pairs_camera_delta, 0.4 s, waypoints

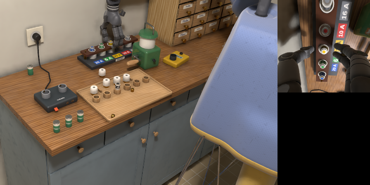R -147 -268 1901, -10 82 57, 66 48 -57, 62, tips 0 -43 176, 15 41 178, -15 41 178. Camera 1817, 9 -82 -57

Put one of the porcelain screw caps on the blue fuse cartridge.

position x=+2 y=-21 z=-38 rotation rx=+0.3 ry=-2.7 rz=-1.7 grip=+1 thumb thumb_x=+0 thumb_y=+1 thumb_z=+0 index index_x=+0 index_y=+0 index_z=+0
